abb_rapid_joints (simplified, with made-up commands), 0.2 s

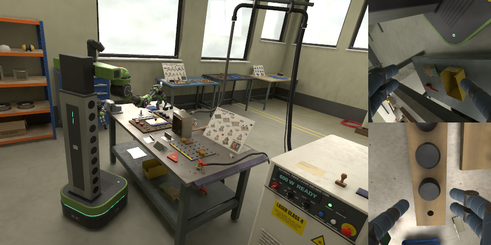R joints -6 56 52 -21 -73 -148, 811 -184 844, 0 0 -100, -90 45 0, 59, tips 0 -39 145, 12 37 146, -12 37 146. L joints 0 -27 142 16 -103 -130, 251 97 742, -31 -66 -69, 68 35 -64, 89, tips 0 54 145, 12 -53 147, -12 -53 147. Torso joints 438. Base. Camera -1273 -1316 1617, 86 35 -36, 41 -91 10
T_ROB_R: MoveAbsJ [-5.8,55.5,52.4,-20.9,-73.4,-147.9], v10, fine, tool0;
T_ROB_R: g_MoveTo 58.5;
T_ROB_R: Set_thumb [0.0,-38.6,145.2];
T_ROB_R: Set_index [11.5,36.9,146.3];
T_ROB_R: Set_middle [-11.5,37.0,146.5];
T_ROB_L: MoveAbsJ [-0.5,-26.7,142.3,16.5,-102.9,-129.8], v10, fine, tool0;
T_ROB_L: g_MoveTo 89.4;
T_ROB_L: Set_thumb [0.0,53.8,144.9];
T_ROB_L: Set_index [11.5,-52.6,146.6];
T_ROB_L: Set_middle [-11.5,-52.8,146.5];
Set_torso [438.1];
Set_base [0.0,0.0,0.0];

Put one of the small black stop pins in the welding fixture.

T_ROB_R: MoveAbsJ [-5.7,55.0,50.6,-21.2,-71.2,-147.1], v40, fine, tool0;
T_ROB_R: g_MoveTo 59.1;
T_ROB_R: Set_thumb [0.0,-38.9,145.2];
T_ROB_R: Set_index [11.5,37.2,146.3];
T_ROB_R: Set_middle [-11.5,37.3,146.5];
T_ROB_L: g_MoveTo 89.3;
T_ROB_L: Set_thumb [0.0,53.7,145.0];
T_ROB_L: Set_index [11.5,-53.0,146.7];
T_ROB_L: Set_middle [-11.5,-53.1,146.6];
Set_base [-0.1,-0.1,0.0];
